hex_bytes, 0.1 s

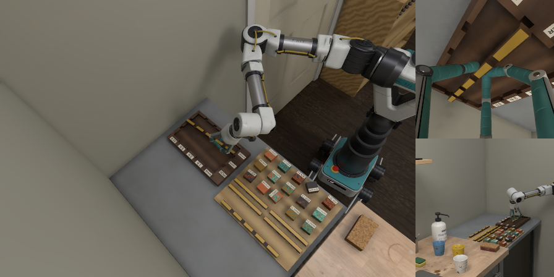R -76 1097 595, -39 88 25, -62 -5 -78, 9, tips 0 -15 199, 2 8 196, -6 7 197. Base. Camera 1145, -10 87 49, 99 11 0

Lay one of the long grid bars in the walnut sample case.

8117FD8108167EA82DFFF800800800800800800800800800800800800
